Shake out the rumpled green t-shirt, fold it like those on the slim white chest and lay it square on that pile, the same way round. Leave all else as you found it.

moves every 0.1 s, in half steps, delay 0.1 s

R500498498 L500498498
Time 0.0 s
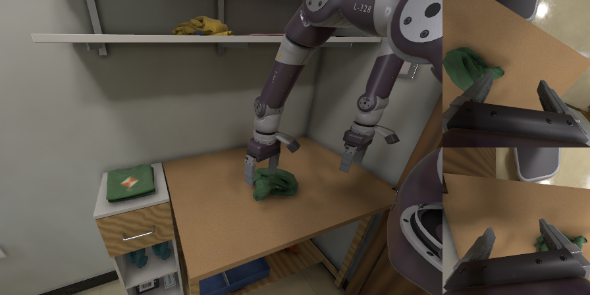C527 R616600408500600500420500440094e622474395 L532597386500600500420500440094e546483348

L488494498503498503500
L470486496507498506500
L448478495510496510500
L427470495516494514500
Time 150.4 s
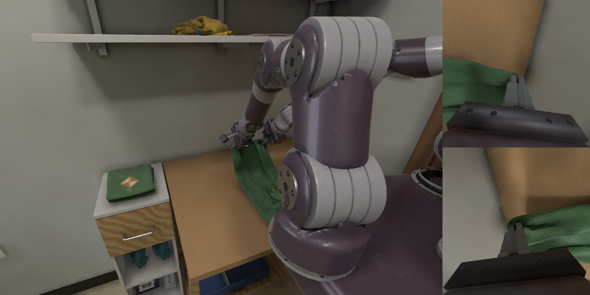C527 R547599458476574563526567431003e591510381 L513599447477574563474433569004e530510359

hold
hold
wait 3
B494500500
B483500500
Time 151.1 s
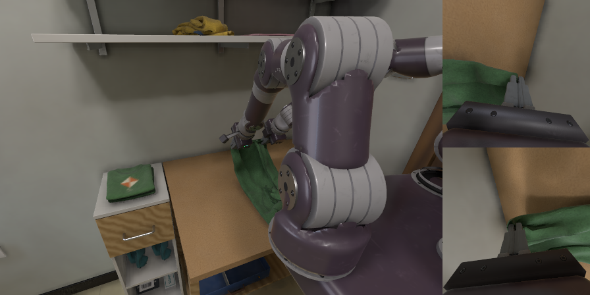C527 R546599458476574563526567431003e592510380 L513599447477574563474433569004e531510358

B470500500
B459500500
B450500500
B443500500
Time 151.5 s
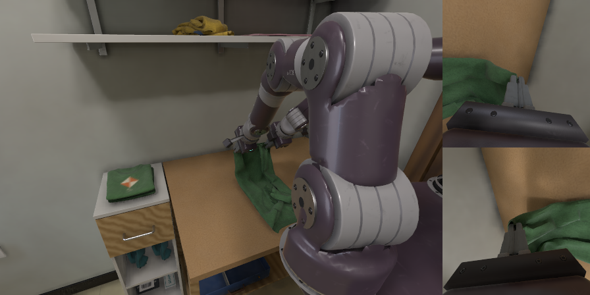C527 R552599445476574563526567431003e598509364 L518599433477574563474433569004e537510341

B439500500
B438500501
B440500501
B444500500
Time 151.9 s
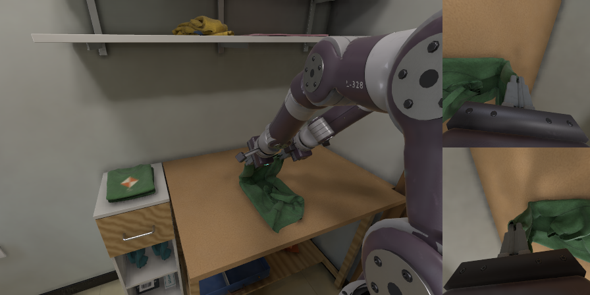C527 R561599419476574563526567431003e607510339 L527599408476574563474433569004e546510317

B452500500
B461500500
B473500500
B485500500
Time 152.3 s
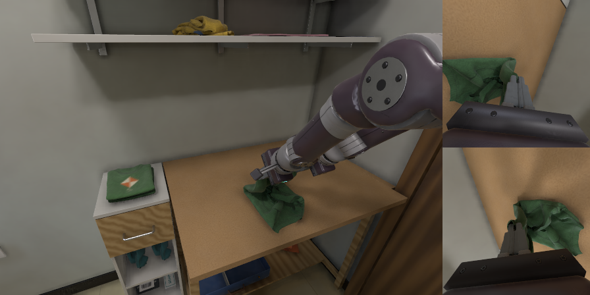C527 R568599401476574563526567431003e613510323 L534599389476574563474433569004e552510301

hold
hold
hold
hold
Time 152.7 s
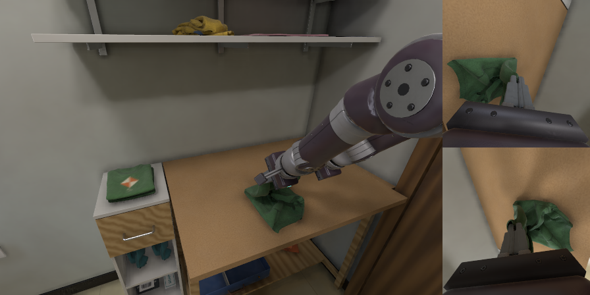C527 R569599399476574563526567431003e613510322 L535599387477574563474433569004e553510299

hold
hold
hold
R500500500 L500500500
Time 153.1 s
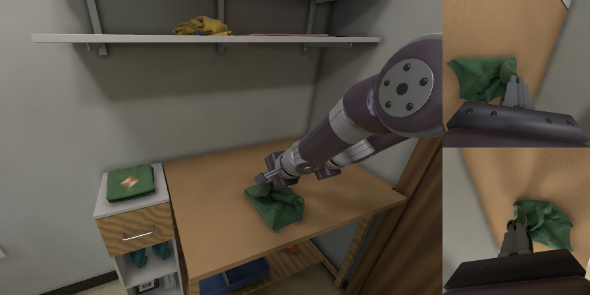C527 R569599399476574563526567431003e613510322 L535599387477574563474433569004e553510299

hold
hold
hold
R504506493502500500500 L504506493502500500500
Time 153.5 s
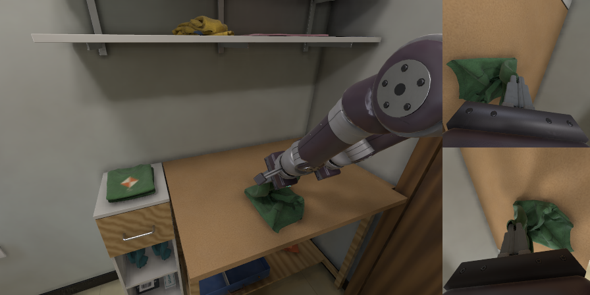C527 R568599399476574563526567431003e613510322 L535599387477574563474433569004e553510299

R507516487506500501500 L505516487504500501500
R508522481507500504500 L508522479507500504500
R510528473509500504500 L512530472509500504500
R512534472512500502500 L513534470511500504500
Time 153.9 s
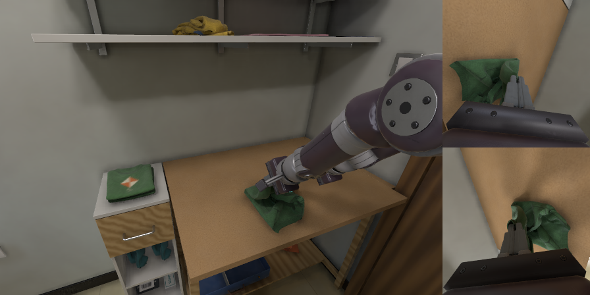C527 R570603397475572565525569433003e616515318 L536603385476572565475431568004e554515295

R512536474512500502500e508536479 L510536471511498504500e509536477
R512536474509500504500e497516495 L508536473509498504500e506514499
R512538474507500504500e492512500 L512538474507500504500e507512508
R510536473507500504500e492516500 L512538474507500504500e507516506
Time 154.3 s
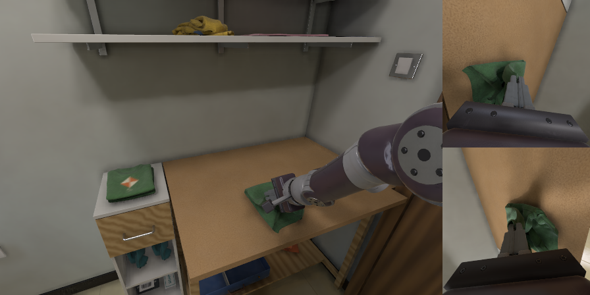C527 R572610391474566570524575438003e618522313 L538610379473566570476425562004e555523290

R510532473507500504500e492516500 L510534473508500502500e505516507
R509528477506500501500 L507528477506500501500
R505520485504500501500 L506520483504500501500
R502508492 L504510491
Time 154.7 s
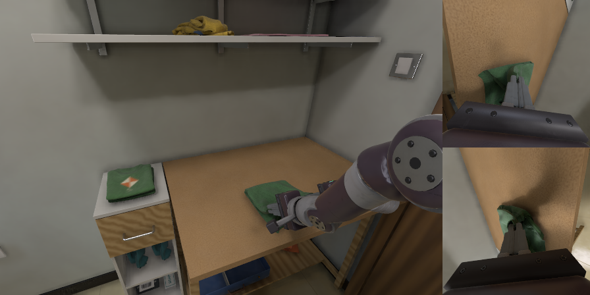C527 R574619386472562573522578442003e616526313 L540619374472562573478422558004e557527292

R501500496
hold
hold
hold
R503504497503500503500 L501504496503500503500
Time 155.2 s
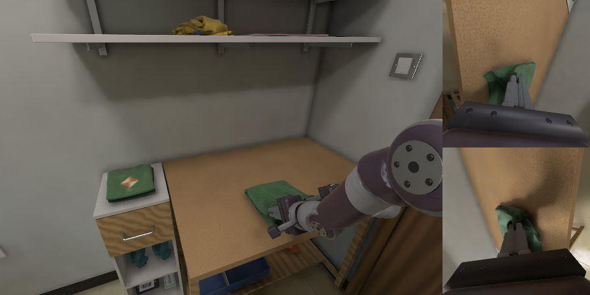C527 R574619385472562574522579442003e616527313 L541620373472562573478421558004e557527292

R504508493507500504500 L501510494505500503500
R504514491510500502500 L502516490509502504500
R504520489511500504500 L505520487511500504500
R505522487511500504500e486524509 L505524485513500505500e507524516
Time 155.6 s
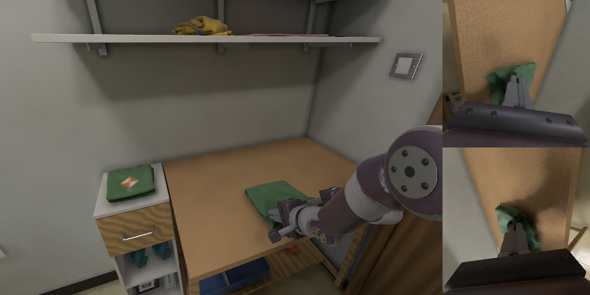C527 R574621385471558576521581446003e615529313 L541622372471558576480419555004e557529292

R507520487511500504500e484524509 L505522487511500504500e506526518
R504516489509500504500e487522505 L504518491509500504500e505524513
R504512491507500504500e491518502 L502512492507500504500e504520509
Re493508503 L501504494e501508506
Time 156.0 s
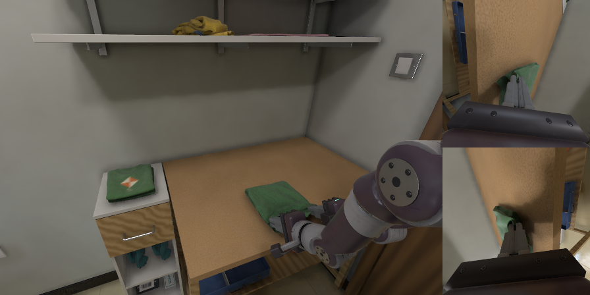C527 R575627382469551581518586453003e612534315 L542628370469551581482414548004e559535296

Le500504502
R500498498
L500498498
hold
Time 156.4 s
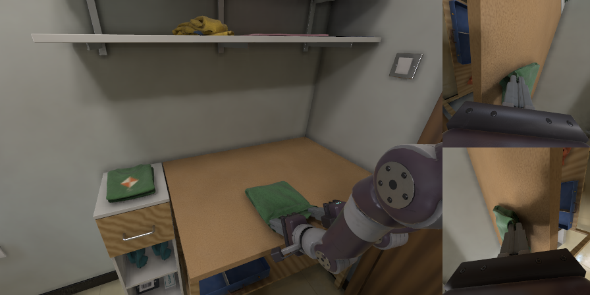C527 R576627382469550581517587453003e612535315 L542628369469550581483413547004e559536296

hold
R500496500500500500514 L500496498502500500513
R500494498 L500494498
R503492495 L503492497
R504492489 L504492491
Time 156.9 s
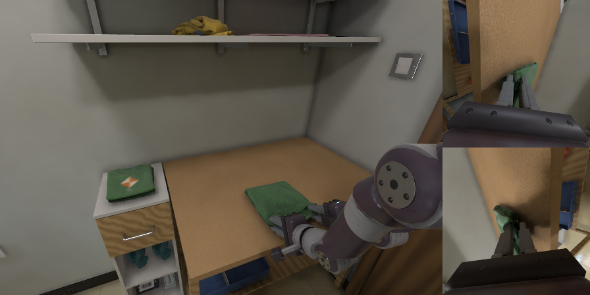C527 R576626381469550581517587453017e612534315 L542627369469549581483413546017e559535295

R507490479500500498500 L508488479498500500500
R510486471497500497500 L513484468496500499500
R513480470493500496500 L513478468495500497500
R510476473489500496500 L510474471491500496500
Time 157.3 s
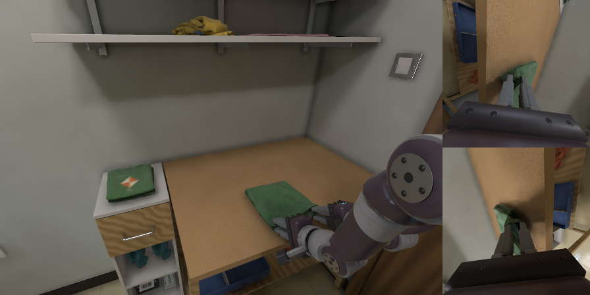C527 R578624376470553580519585451017e613529312 L544624364470552580482414549017e560530292

R505474485485500493500 L506472483485500495500
R501472496481502492500 L503472495481500494500
R497472503479502493500 L500470502479500492500
R494470507479500493500 L497468505479500492500
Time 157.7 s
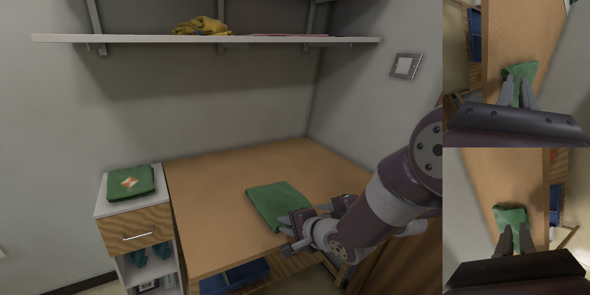C527 R578619374473562573522578442017e614521311 L545619362472561574479421558017e560522290

R494468511479500492500 L495466513479500492500
R490468516481500492500 L494466519479500493500
R488472518485500495500 L494472519483500494500
R489480514488500498500 L494480517489500496500
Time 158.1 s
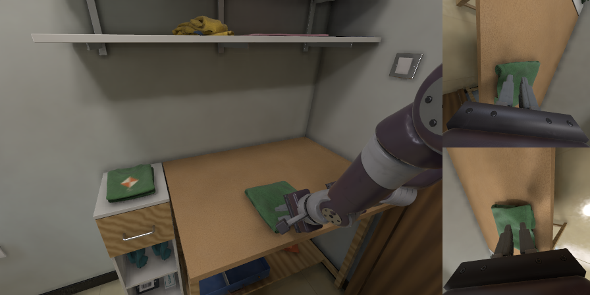C527 R576612378477574563527567431017e614510315 L544612365476574563474433570017e557510293

R494488507492500498500 L496488509495500497500
hold
hold
hold
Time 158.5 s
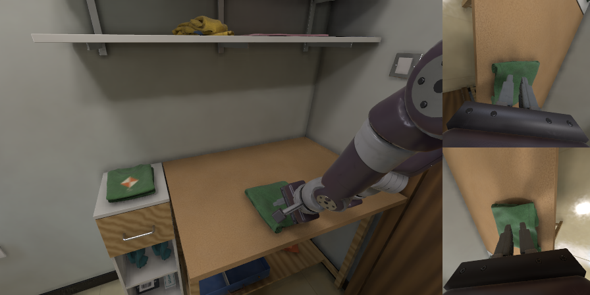C527 R575611379478577560527564428017e613508316 L543610367477576561473435571017e557508294

R496498511496500499497 L498500510496500499497
R491500525493500496500 L495504523490500498500
R486506536487500495497 L492510537487500495497
R483508541483500494500 L491514543483498492500
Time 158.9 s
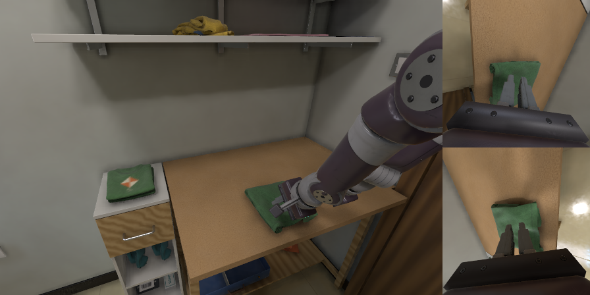C527 R574611383479580557528560426011e612508319 L542611370478579557472439575011e556508297

R484508536483500494497 L492516539481498492497
R486508530483500494500 L493520531483500494500
R489512524487500495497 L494522527487502495497
R490520520489500496500 L495526523489500496500
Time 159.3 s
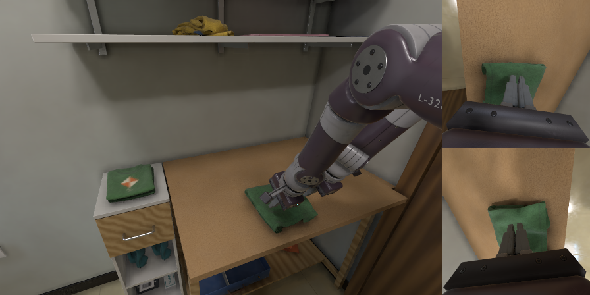C527 R571614390484588545531548418000e604505332 L540617378482588544469452582000e553507313

R492530519490500498500 L496534520491500496500
R493540515492500498500 L496540518493500496500
R494536511494500499500 L499534514495500497500
R497528505494498499500 L500526508495500497500
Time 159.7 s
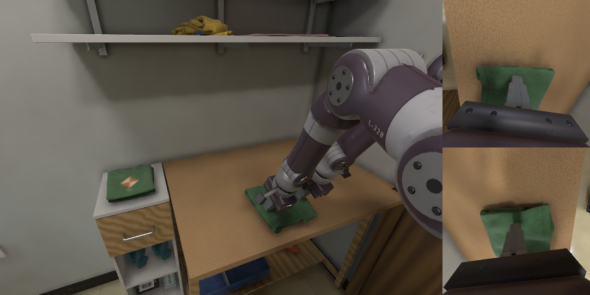C527 R569624394487592537532539414000e601513340 L539627382485592536467461586000e551515322

R500514502 L500514502
R500504498500500500500
hold
hold
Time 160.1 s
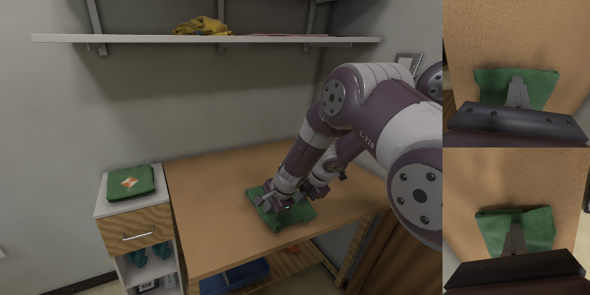C527 R569626394487593535533538413000e600515341 L539629383486593535467463587000e550518323

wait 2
L502500498
hold
R500500498 L500500498
hold
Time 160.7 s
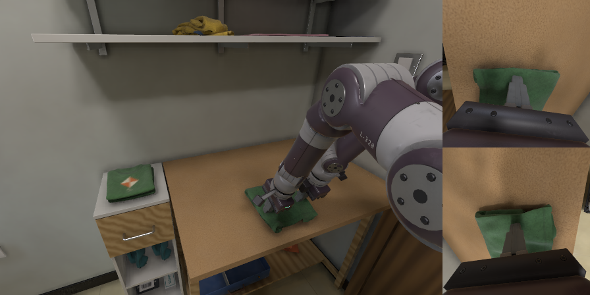C527 R569626394487593535533538413000e600515341 L539629383486593535467462587000e550518323

L500500498
R502500498 L500502498
R502502498
hold
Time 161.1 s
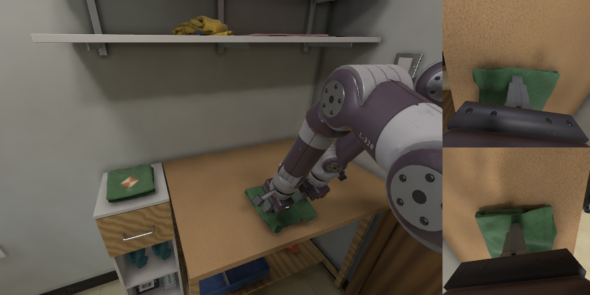C527 R569626395487593535533538413000e600516341 L539629383486593535467462587000e550518323

R501500496 L501500496
hold
R500500498 L500502498
R500502498
